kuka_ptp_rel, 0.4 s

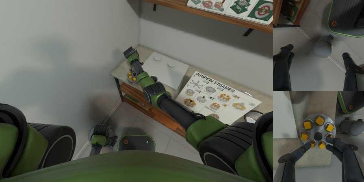R joints -26 48 49 -29 -73 -124, 722 39 951, -3 4 -100, -89 45 5, 38, tips 0 -28 145, 12 27 147, -12 27 147. L joints -3 -44 125 0 -105 9, 172 232 776, 27 9 -96, -96 -7 -28, 126, tips 0 75 145, 12 -74 147, -12 -74 147. Torso joints 656. Base. Camera 99 3 1645, 50 1 -87, 3 -100 0

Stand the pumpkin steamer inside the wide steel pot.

R: PTP_REL {A1 -0.07, A2 -0.26, A3 -0.24, A4 -0.17, A5 0.59, A6 -0.04}
R: GRIP(37.8)
L: PTP_REL {A1 0.05, A2 -0.02, A3 0.01, A4 -0.02, A5 0.02, A6 -0.05}
